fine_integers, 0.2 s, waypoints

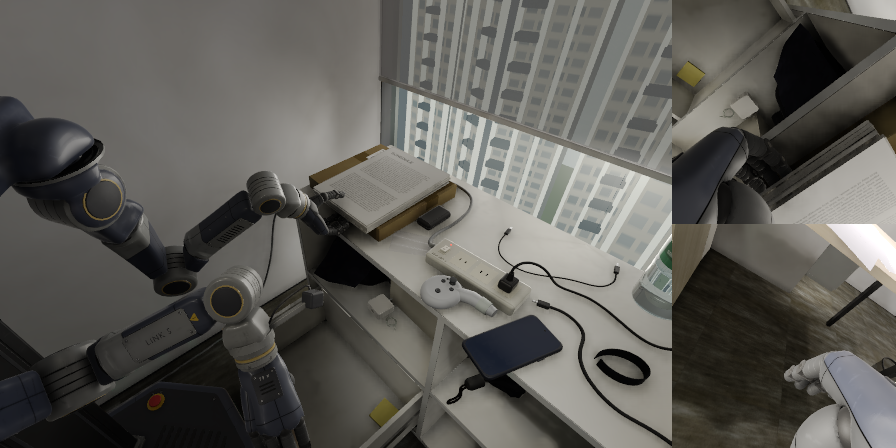R 426 14 680, 1 3 -100, 49 -87 -2, 96, tips 15 -12 123, 21 106 124, 4 106 125, -13 107 122, -28 104 102. L 443 510 720, 69 71 -15, 10 10 99, 43, tips 15 -18 124, 21 -76 125, 4 -76 125, -13 -77 122, -28 -78 109. Camera 562 -199 1287, -14 74 -66, 99 12 -7
42638,1370,68024,-30109,-7866,-242,9600,1492,-1202,12307,2112,10563,12425,394,10632,12533,-1256,10667,12163,-2816,10435,10224,44313,50954,71990,7797,19118,16500,4294,1525,-1803,12411,2120,-7556,12530,406,-7639,12513,-1259,-7673,12157,-2779,-7811,10946

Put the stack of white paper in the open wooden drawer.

42639,1373,68026,-30102,-7861,-256,9600,1492,-1200,12307,2113,10562,12425,393,10631,12533,-1256,10666,12164,-2816,10434,10224,45324,51967,71943,7798,19103,16485,3660,1524,-2178,12406,2120,-7219,12531,404,-7256,12513,-1264,-7275,12157,-2777,-7534,10946
